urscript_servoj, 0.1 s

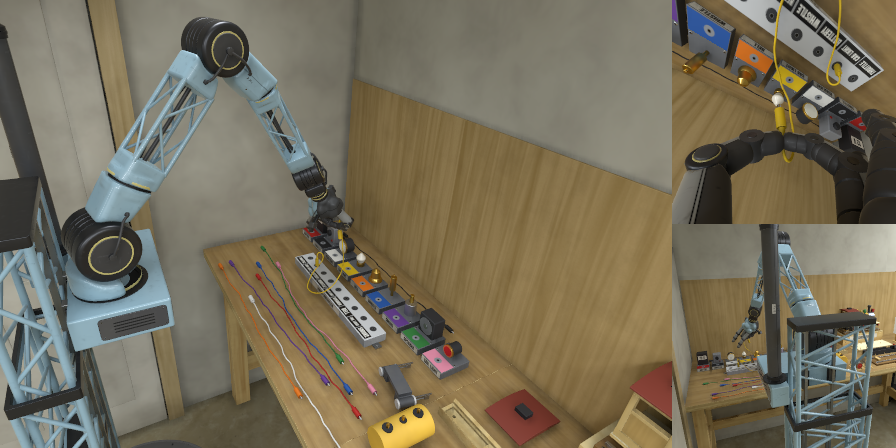R joints -14 33 2 115 -55 -1 -51, 768 203 233, 51 17 -84, -50 86 -12, 0, tips 0 -11 158, 30 101 173, 0 7 161, -30 101 173. Torso joints 664. Base. Camera 112 -981 973, 42 77 -47, 89 -46 5
servoj([-0.2407, 0.5821, 0.0315, 2.0095, -0.9675, -0.0237, -0.8959])
rq_move(255)
set_thumb([0.000, -0.011, 0.158])
set_index([0.030, 0.101, 0.173])
set_middle([0.000, 0.007, 0.161])
set_ring([-0.030, 0.101, 0.173])
set_torso([0.664])
set_base([0.000, 0.000, 0.0000])

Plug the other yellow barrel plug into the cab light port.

servoj([-0.3966, 0.6410, -0.1538, 2.0155, -0.8320, -0.1665, -0.8692])
set_thumb([0.000, 0.009, 0.143])
set_index([0.030, 0.100, 0.174])
set_middle([0.000, -0.026, 0.134])
set_ring([-0.030, 0.099, 0.174])
set_base([0.000, 0.000, 0.0001])
